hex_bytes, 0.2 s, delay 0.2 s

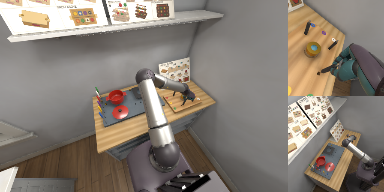R 393 697 563, 3 100 3, 94 -4 35, 0, tips 15 35 124, 17 56 125, 7 44 70, -10 37 59, -21 39 56. Base. Camera 832, 0 76 65, 100 0 0

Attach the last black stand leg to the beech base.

81E7D2825800800800FFF800800800800800800800800800800800800800800800800800800
